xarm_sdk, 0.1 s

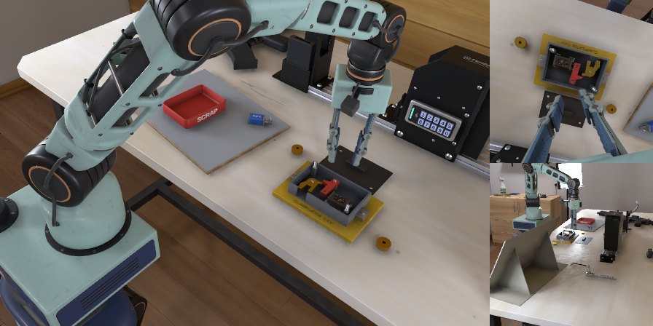R 462 -261 97, 0 0 -100, -51 86 0, 35. Base. Camera -205 -543 697, 57 46 -68, 65 -76 4
arm.set_servo_cartesian([462.0, -260.9, 96.9, -179.8, 0.1, -149.2])
arm.set_gripper_position(217)
base.move(0.0, 0.0, 0.0)

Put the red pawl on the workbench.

arm.set_servo_cartesian([437.3, -259.9, 94.9, -180.3, 0.1, -172.2])
